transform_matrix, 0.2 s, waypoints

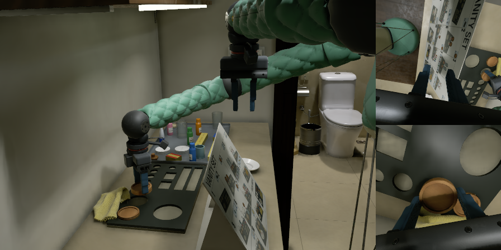R 864 -149 75, 0 0 -100, -37 93 0, 66. L 569 56 382, -1 0 -100, 97 -24 -1, 30. Base. Camera 739 921 620, -3 -95 -31, -100 5 -4
right matrix: -0.927 -0.374 -0.001 0.864 -0.374 0.927 -0.002 -0.149 0.001 -0.001 -1.000 0.075; gripper: 0.066
left matrix: 0.243 0.970 -0.005 0.569 0.970 -0.243 0.003 0.056 0.002 -0.006 -1.000 0.382; gripper: 0.030
base: 0.000 0.000 0.000

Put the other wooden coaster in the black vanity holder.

right matrix: -0.927 -0.375 0.004 0.864 -0.375 0.927 0.000 -0.149 -0.004 -0.001 -1.000 0.063; gripper: 0.058
left matrix: 0.243 0.970 -0.005 0.568 0.970 -0.243 0.005 0.055 0.003 -0.006 -1.000 0.382
